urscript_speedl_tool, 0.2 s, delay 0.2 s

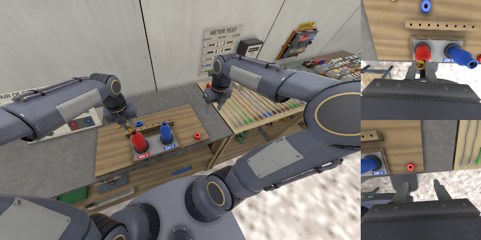R 158 429 404, 0 100 0, 94 0 34, 63. L -233 449 316, 0 100 0, 96 0 29, 21. Base. Camera 677, 0 78 62, 100 0 0

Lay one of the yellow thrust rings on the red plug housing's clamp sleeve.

speedl(in_tool([0.000, 0.000, 0.000, 0.00, 0.00, 0.00]), a=5) # right
rq_move(110) # right
speedl(in_tool([-0.003, 0.006, 0.005, 0.00, 0.00, 0.00]), a=5) # left
rq_move(254) # left
set_base([0.000, 0.000, 0.00])
